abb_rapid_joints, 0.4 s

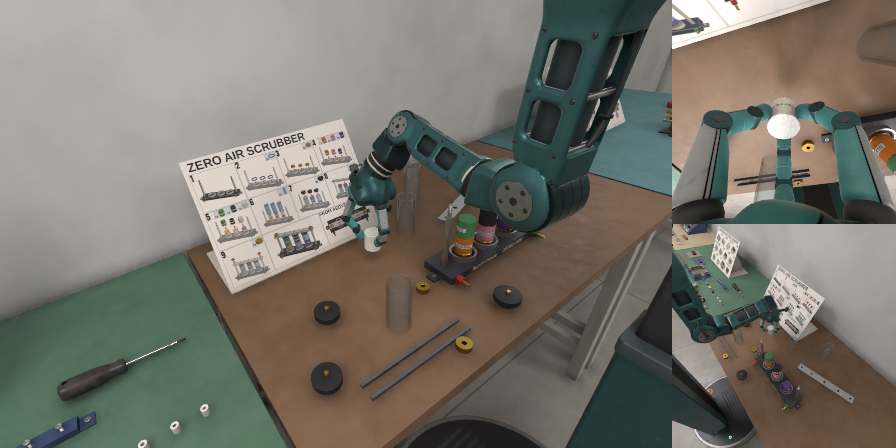R joints 6 -4 104 32 -75 127, 404 22 885, 1 0 -100, -70 -72 -1, 32, tips 0 -25 152, 21 12 152, -21 12 152. Torso joints 811. Base. Camera -113 436 1336, 72 -45 -53, -57 -82 -8
MoveAbsJ [6.2,-4.0,104.4,31.8,-75.1,126.6], vmax, fine, tool0;
g_MoveTo 32.5;
Set_thumb [0.0,-25.0,151.8];
Set_index [20.9,12.1,152.2];
Set_middle [-21.2,12.3,152.4];
Set_torso [811.0];
Set_base [0.0,0.0,0.0];

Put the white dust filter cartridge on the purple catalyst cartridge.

MoveAbsJ [26.6,-6.0,120.6,32.8,-90.1,130.0], vmax, fine, tool0;
g_MoveTo 17.7;
Set_thumb [0.0,-15.0,147.8];
Set_index [6.9,3.6,145.9];
Set_middle [-6.8,4.6,145.9];
